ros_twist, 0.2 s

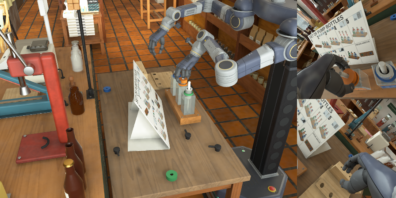R 543 -316 225, 0 0 -100, 96 26 0, 23, tips 15 28 124, 24 66 125, 7 66 125, -10 40 66, -21 39 59. L 467 -46 172, 1 -3 -100, -94 -35 0, 39, tips 15 -19 124, 24 -73 125, 6 -73 125, -10 -40 65, -21 -39 58. Base. Camera 907 1217 861, -17 -84 -52, -98 21 -2

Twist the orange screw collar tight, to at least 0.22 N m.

right_twist: {linear: {x: 0.000, y: 0.000, z: 0.000}, angular: {x: 0.00, y: 0.00, z: 0.00}}
right_gripper: {position: 0.023}
right_thumb: {thumb_x: 0.000, thumb_y: 0.000, thumb_z: 0.000}
right_index: {index_x: 0.000, index_y: 0.000, index_z: 0.000}
right_middle: {middle_x: 0.000, middle_y: 0.000, middle_z: 0.000}
right_ring: {ring_x: 0.000, ring_y: 0.000, ring_z: 0.000}
right_little: {little_x: 0.000, little_y: 0.000, little_z: 0.000}
left_twist: {linear: {x: 0.000, y: 0.000, z: -0.003}, angular: {x: 0.01, y: 0.00, z: -0.03}}
left_gripper: {position: 0.023}
left_thumb: {thumb_x: 0.002, thumb_y: -0.027, thumb_z: -0.013}
left_index: {index_x: 0.001, index_y: 0.008, index_z: -0.004}
left_middle: {middle_x: 0.002, middle_y: 0.012, middle_z: -0.004}
left_ring: {ring_x: 0.000, ring_y: 0.000, ring_z: -0.006}
left_little: {little_x: 0.005, little_y: 0.000, little_z: -0.006}
cmd_vel: {linear: {x: 0.000, y: 0.000}, angular: {z: 0.00}}
